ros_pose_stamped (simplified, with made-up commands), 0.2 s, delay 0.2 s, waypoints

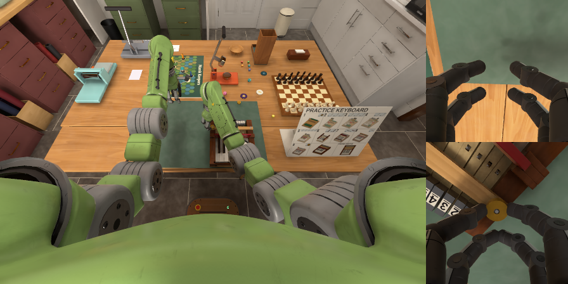R 558 14 884, 2 2 -100, -65 76 0, 18, tips 18 -17 146, 18 17 146, -18 6 145, -18 -3 146. L 651 198 998, 0 1 -100, -100 0 0, 27, tips 18 22 147, 18 -21 147, -18 -21 147, -18 22 147. Base. Head 0 63. Camera 98 1 1571, 45 0 -89, 0 -100 0
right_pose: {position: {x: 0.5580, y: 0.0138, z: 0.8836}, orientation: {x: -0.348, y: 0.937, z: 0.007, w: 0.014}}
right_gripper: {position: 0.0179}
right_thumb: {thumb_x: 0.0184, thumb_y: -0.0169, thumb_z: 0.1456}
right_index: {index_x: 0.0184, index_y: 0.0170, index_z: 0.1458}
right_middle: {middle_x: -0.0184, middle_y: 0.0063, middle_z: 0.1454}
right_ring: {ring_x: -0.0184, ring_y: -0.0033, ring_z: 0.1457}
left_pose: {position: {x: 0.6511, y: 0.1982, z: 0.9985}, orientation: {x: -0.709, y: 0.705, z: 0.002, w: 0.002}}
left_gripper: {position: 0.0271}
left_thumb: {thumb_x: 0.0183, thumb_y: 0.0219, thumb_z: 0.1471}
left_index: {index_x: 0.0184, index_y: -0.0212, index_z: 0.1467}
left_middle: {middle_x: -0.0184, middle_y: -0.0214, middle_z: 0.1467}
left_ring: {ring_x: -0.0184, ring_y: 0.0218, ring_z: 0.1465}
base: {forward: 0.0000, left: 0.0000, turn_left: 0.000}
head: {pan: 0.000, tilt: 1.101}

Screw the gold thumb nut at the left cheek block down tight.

right_pose: {position: {x: 0.5594, y: 0.0112, z: 0.8838}, orientation: {x: -0.264, y: 0.964, z: 0.005, w: 0.014}}
right_gripper: {position: 0.0037}
right_thumb: {thumb_x: 0.0185, thumb_y: 0.0043, thumb_z: 0.1353}
right_index: {index_x: 0.0184, index_y: -0.0143, index_z: 0.1293}
right_middle: {middle_x: -0.0184, middle_y: -0.0245, middle_z: 0.1257}
right_ring: {ring_x: -0.0184, ring_y: 0.0270, ring_z: 0.1247}
left_pose: {position: {x: 0.6508, y: 0.1975, z: 0.9983}, orientation: {x: -0.706, y: 0.708, z: 0.001, w: 0.003}}
left_gripper: {position: 0.0272}
left_thumb: {thumb_x: 0.0183, thumb_y: 0.0217, thumb_z: 0.1473}
left_index: {index_x: 0.0184, index_y: -0.0219, index_z: 0.1463}
left_middle: {middle_x: -0.0184, middle_y: -0.0208, middle_z: 0.1468}
left_ring: {ring_x: -0.0184, ring_y: 0.0225, ring_z: 0.1463}
base: {forward: -0.0002, left: 0.0001, turn_left: 0.000}
head: {pan: 0.000, tilt: 1.098}
